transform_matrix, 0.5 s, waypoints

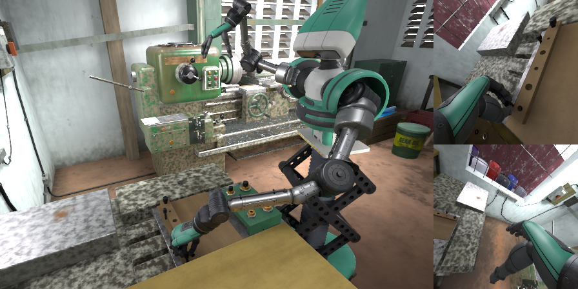R 456 -202 586, 0 0 -100, 100 0 0, 96, tips 15 -12 123, 21 106 124, 4 106 125, -13 107 122, -28 104 102. L 620 391 62, 0 0 -100, -97 26 0, 7, tips 16 -35 124, 24 -55 125, 6 -58 126, -9 -40 63, -21 -39 57. Base. Camera 581 959 683, -9 -90 -42, -99 10 -1
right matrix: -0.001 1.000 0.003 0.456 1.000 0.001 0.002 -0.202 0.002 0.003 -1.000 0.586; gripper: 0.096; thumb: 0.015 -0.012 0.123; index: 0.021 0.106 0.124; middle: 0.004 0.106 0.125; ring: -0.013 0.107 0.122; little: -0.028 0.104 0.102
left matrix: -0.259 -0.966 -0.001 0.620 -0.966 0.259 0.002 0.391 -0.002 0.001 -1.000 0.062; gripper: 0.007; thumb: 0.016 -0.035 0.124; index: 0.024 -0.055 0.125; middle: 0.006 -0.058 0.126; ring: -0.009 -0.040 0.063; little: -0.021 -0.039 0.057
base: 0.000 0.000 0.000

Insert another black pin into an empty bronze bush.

right matrix: 0.000 1.000 -0.001 0.456 1.000 0.000 0.000 -0.202 0.000 -0.001 -1.000 0.586
left matrix: -0.260 -0.966 -0.005 0.615 -0.966 0.260 0.010 0.388 -0.009 0.008 -1.000 0.093; gripper: 0.000; thumb: 0.016 -0.047 0.120; index: 0.023 -0.051 0.123; middle: 0.006 -0.049 0.121; ring: -0.009 -0.040 0.058; little: -0.021 -0.040 0.053
